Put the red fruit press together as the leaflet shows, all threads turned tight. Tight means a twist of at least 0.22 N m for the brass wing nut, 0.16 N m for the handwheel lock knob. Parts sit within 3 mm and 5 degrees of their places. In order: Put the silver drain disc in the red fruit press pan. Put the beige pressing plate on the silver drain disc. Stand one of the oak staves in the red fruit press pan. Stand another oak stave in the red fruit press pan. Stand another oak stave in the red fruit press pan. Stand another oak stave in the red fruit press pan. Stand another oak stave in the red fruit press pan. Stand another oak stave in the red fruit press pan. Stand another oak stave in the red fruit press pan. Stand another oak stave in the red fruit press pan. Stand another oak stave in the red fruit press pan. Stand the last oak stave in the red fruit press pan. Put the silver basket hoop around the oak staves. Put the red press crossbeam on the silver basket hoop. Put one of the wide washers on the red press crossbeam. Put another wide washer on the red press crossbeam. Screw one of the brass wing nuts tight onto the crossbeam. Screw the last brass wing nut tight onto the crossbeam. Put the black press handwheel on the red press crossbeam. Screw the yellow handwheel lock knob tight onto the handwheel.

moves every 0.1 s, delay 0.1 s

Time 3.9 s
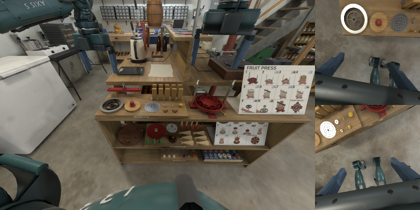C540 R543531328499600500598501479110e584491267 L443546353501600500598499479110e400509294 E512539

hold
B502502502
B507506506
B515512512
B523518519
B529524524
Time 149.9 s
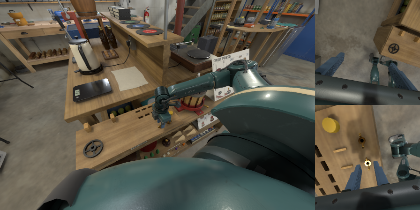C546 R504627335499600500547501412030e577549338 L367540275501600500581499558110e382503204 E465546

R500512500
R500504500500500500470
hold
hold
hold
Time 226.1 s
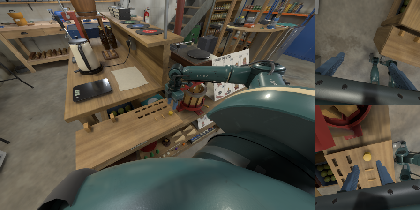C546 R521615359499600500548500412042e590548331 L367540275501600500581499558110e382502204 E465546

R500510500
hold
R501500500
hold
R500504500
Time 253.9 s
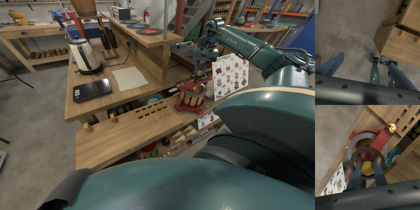C546 R559577389499600501405499530027e597539325 L367540275501600500581499558110e382501204 E465546

R500500500500557500500
R500500500500558500500
R500500500500556500500
R500500500500543500500
R500500500500530500500
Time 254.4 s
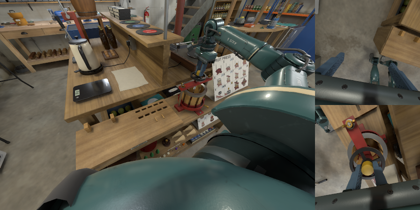C546 R559577389499600501478499598027e597539325 L367540275501600500581499558110e382501204 E465546

R500500500500525500500
R500500500500523500500
R500500500500523500500
R500500500500523500500
R500500500500524500500
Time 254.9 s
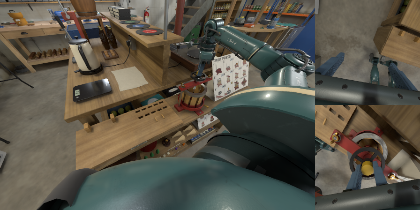C546 R559577389499600500523500597027e597539326 L367540275501600500581499558110e382501204 E465546

R500500500500522500500
R500500500500514500500
hold
hold
R500500500500502500515
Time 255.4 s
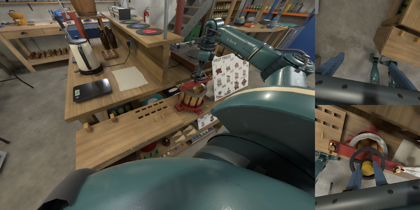C546 R559577389499600500546500589027e597539326 L367540275501600500581499558110e382501204 E465546

hold
hold
hold
R500498500
R500488498500499500500
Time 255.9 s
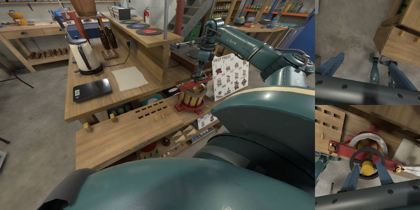C546 R559577389499600500547500588042e597539326 L367540275501600500581499558110e382501204 E465546

R500478495500496500500
R501477487500489500500
R502481477500482500518
R503488464500472500500
R503493454500463500500
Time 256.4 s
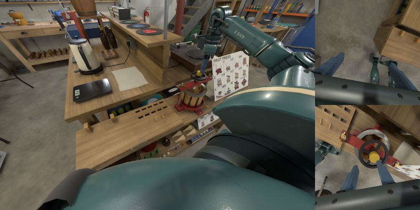C546 R560567381499600501528500596049e600538323 L367540275501600500581499558110e382501204 E465546

R503498447500458500500e528491465
R503501445499456500500e525493463
R503504450499460500500e521497465
R503505458499467500500
R502506471499477500500
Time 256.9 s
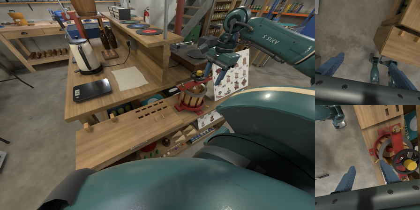C546 R562567354499600501455498589060e613534305 L367540275501600500581499558110e382501204 E465546

R500505483499486501500
R500503492499493500500
hold
hold
hold
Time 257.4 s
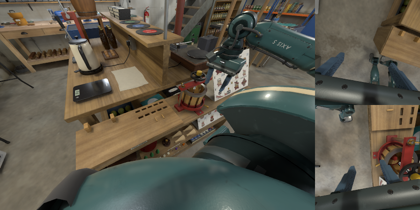C546 R562569347499600501439499579060e616533298 L367540275501600500581499558110e382501204 E465546

hold
hold
hold
hold
hold
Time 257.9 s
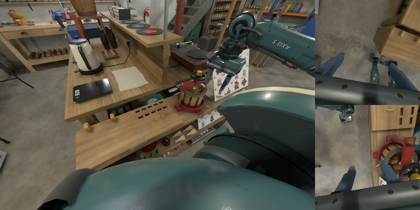C546 R562569347499600500439499579060e616533298 L367540275501600500581499558110e382501204 E465546

hold
